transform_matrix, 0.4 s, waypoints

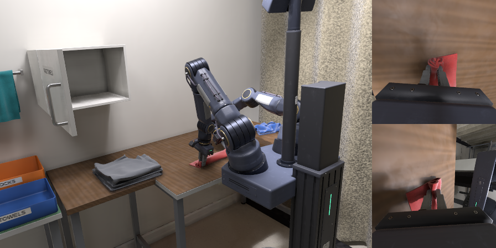R 469 -129 28, -77 -1 -63, -63 0 77, 12. L 429 106 25, 20 0 -98, 98 1 20, 17. Base. Camera -707 957 665, 80 -53 -28, -57 -82 -6
right matrix: 0.008 -0.634 -0.773 0.469 -1.000 -0.002 -0.008 -0.129 0.004 0.773 -0.634 0.028; gripper: 0.012
left matrix: -0.007 0.979 0.204 0.429 1.000 0.008 -0.003 0.106 -0.005 0.204 -0.979 0.025; gripper: 0.017
base: 0.000 0.000 0.000

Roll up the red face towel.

right matrix: 0.009 -0.636 -0.771 0.467 -1.000 0.000 -0.011 -0.129 0.007 0.772 -0.636 0.032; gripper: 0.019
left matrix: -0.007 0.980 0.201 0.428 1.000 0.007 -0.001 0.107 -0.003 0.201 -0.980 0.022; gripper: 0.015
